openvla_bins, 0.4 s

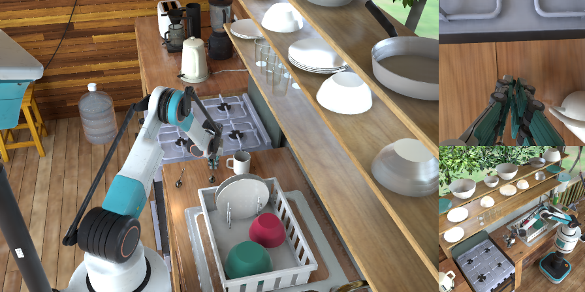R -25 75 1975, 2 55 83, 100 4 -5, 7. Camera 1334, 0 -78 -62

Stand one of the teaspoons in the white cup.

128 126 127 128 128 128 0
